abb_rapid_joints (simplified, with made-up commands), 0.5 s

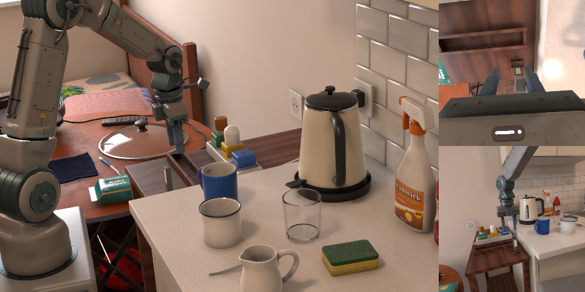R joints -38 17 -2 113 0 49 30, 420 264 112, 3 0 -100, 12 -99 0, 47. Torso joints 506. Camera 166 -1399 814, 20 90 -39, 97 -24 -7
MoveAbsJ [-38.4,17.1,-2.0,112.5,-0.3,49.0,30.0], v10, fine, tool0;
g_MoveTo 47.3;
Set_torso [506.4];

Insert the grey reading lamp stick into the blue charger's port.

MoveAbsJ [-38.2,15.3,-1.6,120.3,0.4,44.2,29.7], v100, fine, tool0;
